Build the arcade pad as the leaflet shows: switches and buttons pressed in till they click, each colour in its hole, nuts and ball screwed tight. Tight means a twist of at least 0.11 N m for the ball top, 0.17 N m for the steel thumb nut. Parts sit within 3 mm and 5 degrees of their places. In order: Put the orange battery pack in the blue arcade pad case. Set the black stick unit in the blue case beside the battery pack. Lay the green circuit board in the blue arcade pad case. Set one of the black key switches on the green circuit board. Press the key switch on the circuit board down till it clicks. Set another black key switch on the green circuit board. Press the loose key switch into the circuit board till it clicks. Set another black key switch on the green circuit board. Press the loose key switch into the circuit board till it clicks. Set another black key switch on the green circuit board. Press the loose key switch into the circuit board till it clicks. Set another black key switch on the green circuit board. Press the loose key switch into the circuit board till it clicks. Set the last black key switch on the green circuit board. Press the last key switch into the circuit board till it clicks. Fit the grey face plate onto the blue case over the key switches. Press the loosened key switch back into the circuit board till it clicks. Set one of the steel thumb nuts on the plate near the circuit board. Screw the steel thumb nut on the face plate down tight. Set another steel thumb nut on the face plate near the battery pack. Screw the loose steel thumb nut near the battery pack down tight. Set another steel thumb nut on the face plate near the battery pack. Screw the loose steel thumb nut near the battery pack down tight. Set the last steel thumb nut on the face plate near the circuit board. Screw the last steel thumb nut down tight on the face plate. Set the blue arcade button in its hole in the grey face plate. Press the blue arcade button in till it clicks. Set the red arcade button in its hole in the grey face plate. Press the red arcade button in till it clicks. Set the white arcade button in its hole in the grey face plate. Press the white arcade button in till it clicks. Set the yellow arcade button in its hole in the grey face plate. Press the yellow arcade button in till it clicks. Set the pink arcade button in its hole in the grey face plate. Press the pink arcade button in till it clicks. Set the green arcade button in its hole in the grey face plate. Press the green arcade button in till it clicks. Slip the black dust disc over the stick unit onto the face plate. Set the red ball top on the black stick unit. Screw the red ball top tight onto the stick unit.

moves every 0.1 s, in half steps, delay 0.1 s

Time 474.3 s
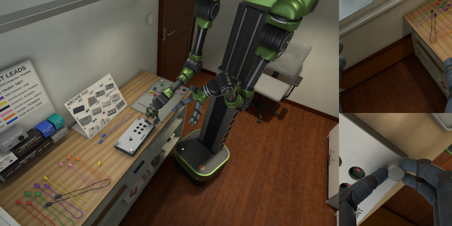C546 R483780494501600500598499519016t500482645i512515646m488515646e554693560 L523665408438553441452534581126t500575645i512425647m488426646e613690467

R503498504502648501500
R504498502504654502500i500492497
R504498502504656502500
R504496502504656500500
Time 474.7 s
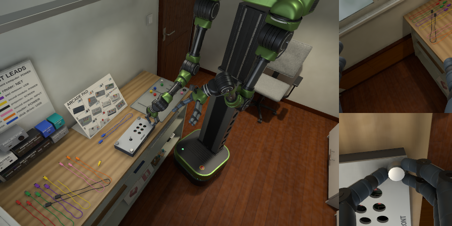C546 R483780495501600498588498452015t500483644i512515646m488515646e547691550 L523665408438553441452534581126t500575645i512425647m488426646e613690467

R504496502503656499500
R504496502503656499500
R504496502501656498500
R503496499502656496500
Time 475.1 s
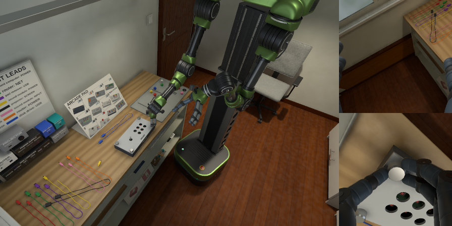C546 R483780495499600499512499401015t500483644i512515646m488515646e537686539 L523665408438553441452534581126t500575645i512425647m488426646e613690467

R503496499502656496500
R503496499502656496500
R503496499500654496500
R503496499499656497500
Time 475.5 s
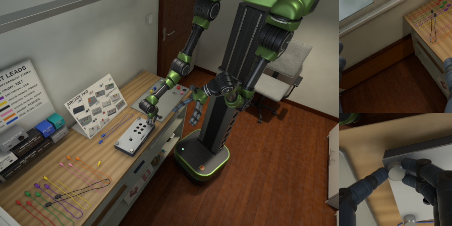C546 R483780495499600500434499425015t500483644i512516646m488515646e527682534 L523665408438553441452534581126t500575645i512425647m488426646e613690467

R501498498499656497500
R501498498499656497500
R501498498496656498500
R500496500496656498500
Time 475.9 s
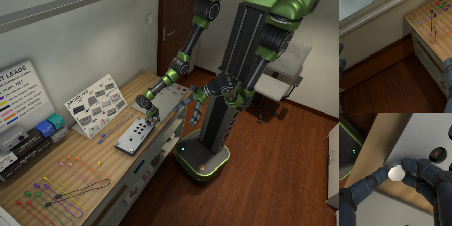C546 R483780495499600501400499499015t500483644i512515646m488515646e526683540 L523665408438553441452534581126t500575645i512425647m488426646e613690467

R500498500496656498500
R500498500496656498500
R500498500497658501500
R500498500497658501500
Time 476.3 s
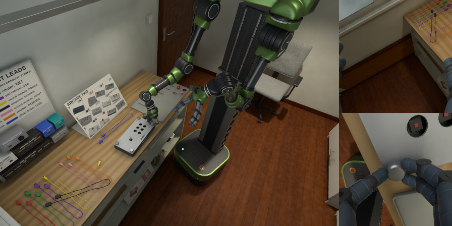C546 R483780494500600501432499574015t500483644i512515646m488515646e536689550 L523665408438553442452534581126t500575645i512425647m488426646e613690467

R499496502497656501500
R499498502496652503500
R500496500495616502500
R500496500494570504500
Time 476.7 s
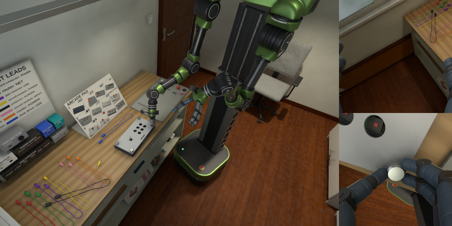C546 R483780494501600502509498600015t500482644i512515646m488515646e548692558 L523665408438553441452534581126t500575645i512425647m488426646e613690467

hold
hold
R502498501499504502500
hold
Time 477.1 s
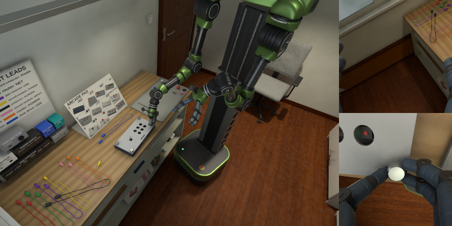C546 R483780494501600500530500595016t500483644i512515646m488515646e552693560 L523665408438553441452534581126t500575645i512425647m488426646e613690467

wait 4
R501496503
Ri500491496
hold
hold
R501496503500486500500t500508497i500494498m500495498
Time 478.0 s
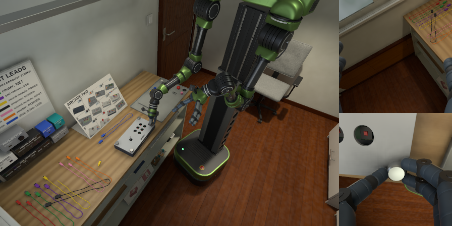C546 R483780494500600500530500595015t500483644i512515645m488515646e552693561 L523665408438553441452534581126t500575645i512425647m488426646e613690467

R501496503500468500500t500501500i500499500m500499500
R503496504500430500500t500499500i500501500m500501500
R503496504500396500500t500498500i500503500m500503500
R502496501500368500500t500498500i500503500m500504500
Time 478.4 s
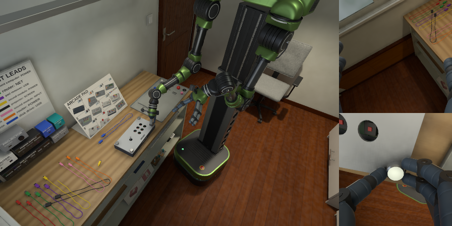C546 R483780495500600500509500600019t500480645i512516646m488516646e551692560 L523665408438553441452534581126t500575645i512425647m488426646e613690467

R502498501498356499500t500499499i500503500m500503500
R503498499498350499500
R502496501499350497500
R502496501499350497500
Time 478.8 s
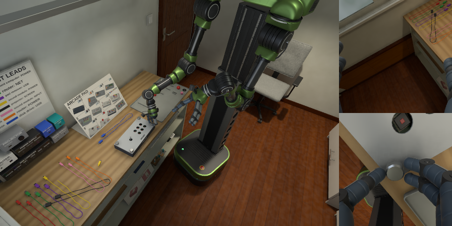C546 R483780495499600500437499578024t500478644i512519646m488519646e541690554 L523665408438553441452534581126t500575645i512425647m488426646e613690467

R504496502502350496500
R504496502502350496500
R504496502502350496500
R504496502501350498500i500501500m500502500
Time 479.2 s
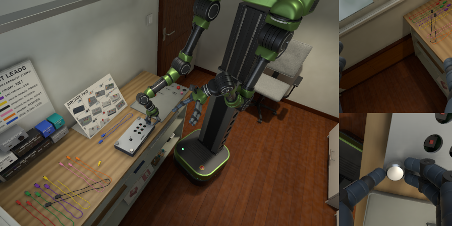C546 R483780495499600499400499508024t500478644i512520646m488519646e529686544 L523665408438553441452534581126t500575645i512425647m488426646e613690467

R504496502503348499500t500499501i500502501m500503501
R504496502503348499500
R503496504503348499500t500499501i500502501
R501496503502350501500m500501500
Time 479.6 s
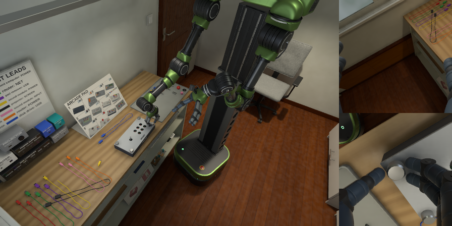C546 R483779495500600499427499432027t500477645i512521646m488521647e526682536 L523665408438553441452534581126t500575645i512425647m488426646e613690467

R501498503502350501500m500501500
R502498501501350503500t500499500
R501498503502350501500
R501498503501350503500
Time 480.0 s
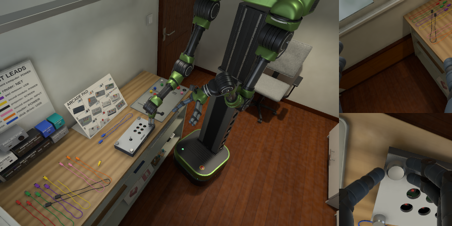C546 R483779495501600499499499400028t500477645i512522647m488522647e532684536 L523665408438553441452534581126t500575645i512425647m488426646e613690467

R501498503501348503500
R502498501501348503500
R502498501499348502500
R502498501499350502500
